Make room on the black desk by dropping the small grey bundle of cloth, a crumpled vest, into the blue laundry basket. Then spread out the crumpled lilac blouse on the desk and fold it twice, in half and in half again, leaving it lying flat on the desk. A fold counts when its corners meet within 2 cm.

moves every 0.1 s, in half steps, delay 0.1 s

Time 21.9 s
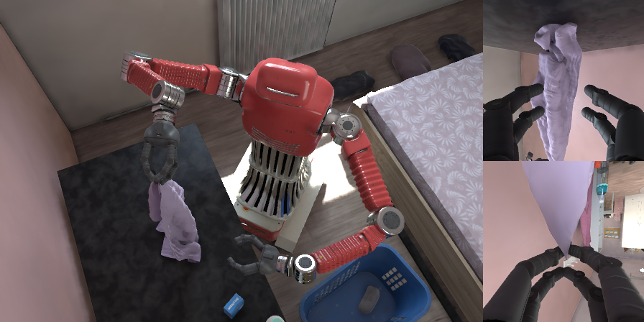C562 R450753370492515401600501493000t518498647i518513647m482505649r482495649e418787487 L502859348407521529470500405055t518536647i518465647m482464646r482535647e628849372

R517392520482500500500t501515492i500478490m500475486r500525486 L500498502
R519390520482502502500t501518490i500475488m500472484r500528484
R519392520482502502500t501520488i500472485m500469480r500531480
R517392520482502500500t501523486i500468482m500466477r500535477e533462494
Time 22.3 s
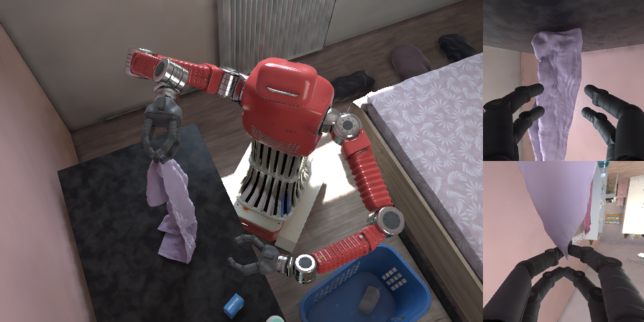C562 R453732373492504400600501492000t518498647i518513647m482505649r482495649e422781485 L502859348407521529470500405055t518536647i518465647m482464646r482535647e628849372

R517388522482500500500t501525484i500465479m500463474r500537474e538460495
R519390522482500500500t501527483i500462477m500460471r500540471e539462491
R517394520482502500500e541464489
R517390520482502500500e547462486
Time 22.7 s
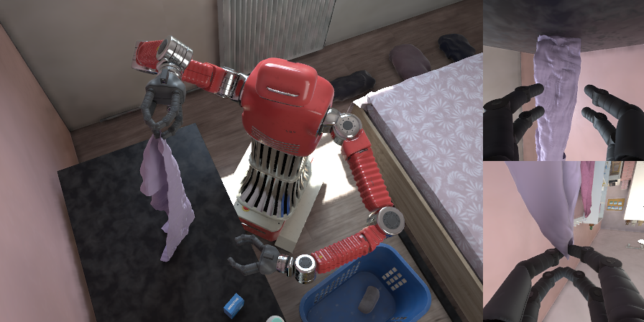C562 R457706378491490401600500491000t518499647i518513647m482505648r482495648e433770483 L502859348407521529470500405055t518536647i518465647m482464646r482535647e628849372

R519392520482502502500e551462485
R517400520484502502500e551466487
R512418517486500500500e547472488
R509442511488500500500
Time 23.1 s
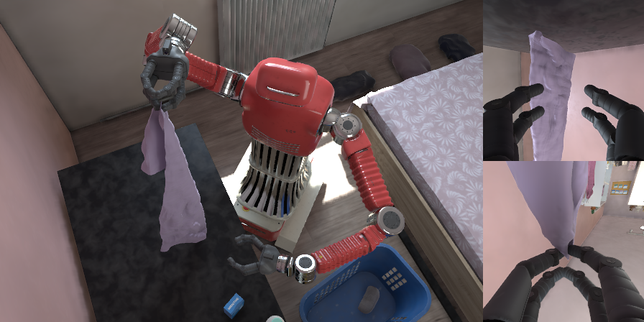C562 R460684382491478403600501490000t518499647i518513647m482505648r482495648e444763480 L502859348407521529470500405055t518536647i518465647m482464646r482535647e628849372

R505462507
R503478506
hold
R501498504498500500500
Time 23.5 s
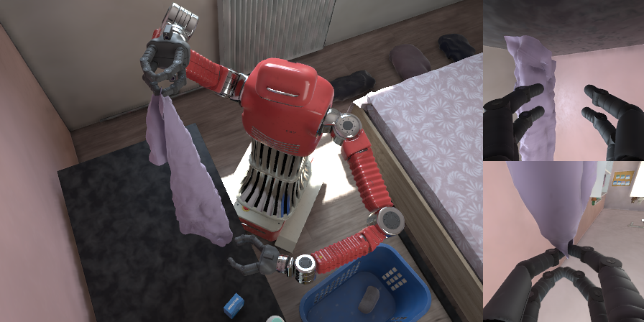C562 R461677383491475404600500490000t518499647i518513647m482505648r482495648e448761478 L502859348407521529470500405055t518536647i518465647m482464646r482535647e628849372

R500498502
hold
hold
hold
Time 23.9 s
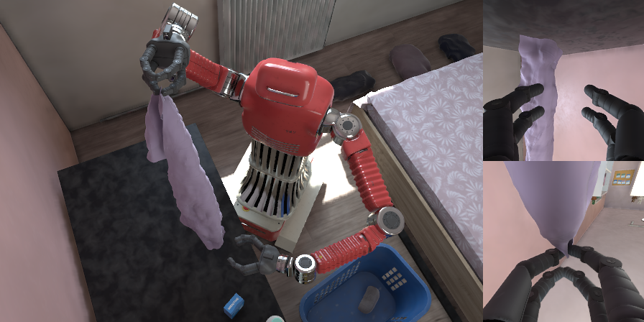C562 R461677382491474404600500490000t518499647i518513647m482505648r482495648e447761478 L502859348407521529470500405055t518536647i518465647m482464646r482535647e628849372

hold
L502496502
hold
hold
